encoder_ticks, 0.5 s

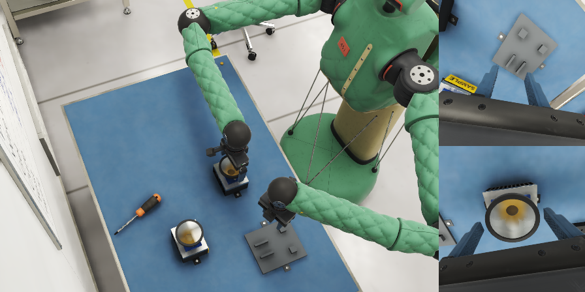R joints 87 17 -86 99 -93 94 -98, 715 129 114, 0 -1 -100, 0 -100 1, 108. L joints 84 64 -75 111 90 -99 63, 717 384 172, 0 0 -100, -28 96 0, 48. Torso joints 579. Base. Camera 1254 829 1766, -28 -41 -87, -87 49 5
3032,2237,1072,3173,986,3115,933,108,3000,2774,1189,3307,3072,920,2763,48,579,0,0,2048

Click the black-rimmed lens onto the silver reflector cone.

3057,2269,1095,3201,1017,3139,931,108,3000,2773,1189,3308,3072,920,2764,48,579,0,0,2048
